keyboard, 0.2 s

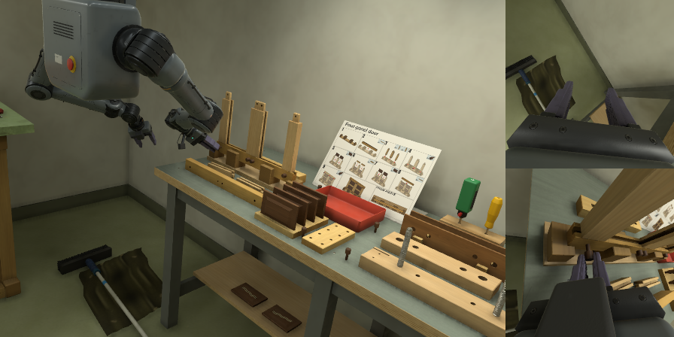R -97 574 1781, 82 55 18, 54 -64 -54, 14. L -424 644 1954, 24 79 57, 96 -30 0, 58. Base. Camera 1452, 4 34 94, 99 -12 0

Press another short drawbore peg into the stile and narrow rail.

R> d3 w4 x14
